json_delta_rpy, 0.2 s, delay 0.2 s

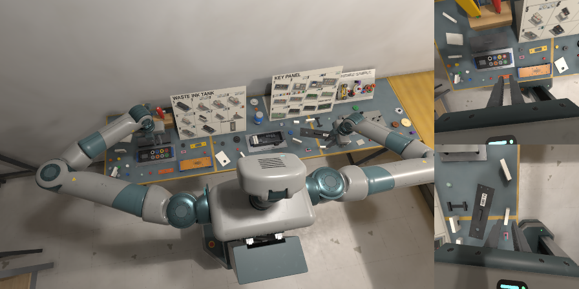R 359 -565 92, 0 0 -100, -99 17 0, 28. L 445 368 262, 0 0 -100, 0 -100 0, 16. Base. Camera -24 137 1265, 38 -5 -92, -16 -99 -1

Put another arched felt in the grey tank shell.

{"right": {"position": {"x": -0.1, "y": 0.0, "z": -20.1}}}
